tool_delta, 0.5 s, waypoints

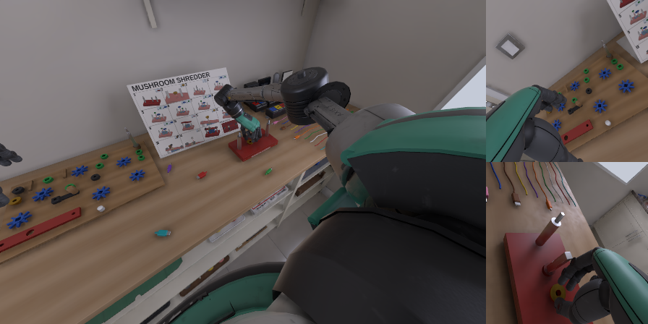R 42 470 578, -1 100 0, 98 1 -17, 17, tips 15 30 124, 24 62 125, 6 62 125, -10 41 66, -21 39 60. L -435 249 182, 0 100 0, 60 0 -80, 96, tips 15 12 123, 21 -106 124, 4 -106 125, -13 -107 122, -28 -104 102. Base. Head -37 46. Camera 528, 1 74 68, 100 -2 0

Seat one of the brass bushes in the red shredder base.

R500500500500500500487t500507500i500494500m500495500r500500499l500500500 L500500500 B500500500 E500499
